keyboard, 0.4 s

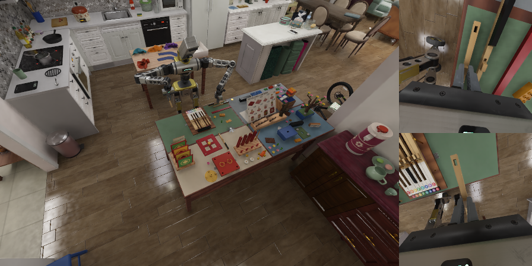R -268 1126 1256, 0 100 0, -94 0 -35, 8. L 257 1379 1505, 0 100 0, 42 0 -91, 8. Base. Camera 1407, 2 80 60, 100 -3 0

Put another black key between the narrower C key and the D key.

R> x8 L> a2 r51 s3 e1 x8
